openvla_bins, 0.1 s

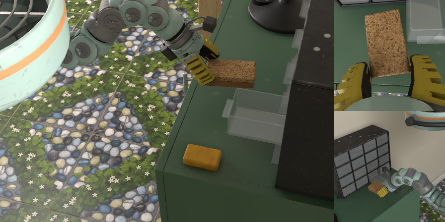R 98 -101 1170, 66 59 48, -17 73 -66, 57. Camera 1672, -6 -69 -73

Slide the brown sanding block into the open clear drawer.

126 122 117 129 127 131 128
